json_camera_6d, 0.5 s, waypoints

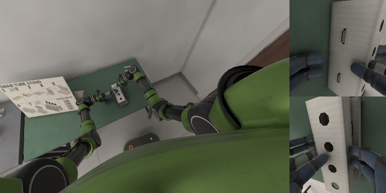R -214 -43 862, -37 57 73, 82 -17 55, 35, tips 0 -26 145, 12 26 147, -12 26 147. L -272 3 888, 71 -5 70, 54 -60 -59, 39, tips 0 28 129, 12 -27 130, -12 -27 130. Base. Camera 832, 0 -45 -89
{"right": {"position": [-0.214, -0.043, 0.862], "rotation": [-0.442, -0.802, 0.403, 0.816, -0.172, 0.552], "gripper": 0.035, "thumb": [0.000, -0.026, 0.145], "index": [0.012, 0.026, 0.147], "middle": [-0.012, 0.026, 0.147]}, "left": {"position": [-0.272, 0.003, 0.888], "rotation": [-0.449, -0.798, 0.402, 0.540, -0.601, -0.590], "gripper": 0.039, "thumb": [0.000, 0.028, 0.129], "index": [0.012, -0.027, 0.130], "middle": [-0.012, -0.027, 0.130]}, "base": [0.000, 0.000, 0.000]}

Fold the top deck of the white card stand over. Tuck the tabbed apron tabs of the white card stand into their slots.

{"right": {"position": [-0.210, -0.038, 0.872], "rotation": [-0.444, -0.800, 0.403, 0.812, -0.170, 0.558], "gripper": 0.020, "thumb": [0.000, -0.027, 0.146], "index": [0.012, 0.013, 0.144], "middle": [-0.012, 0.011, 0.143]}, "left": {"position": [-0.267, 0.002, 0.890], "rotation": [-0.445, -0.799, 0.404, 0.547, -0.600, -0.583], "gripper": 0.057, "thumb": [0.000, 0.044, 0.134], "index": [0.012, -0.030, 0.131], "middle": [-0.012, -0.030, 0.131]}, "base": [0.000, 0.000, 0.000]}
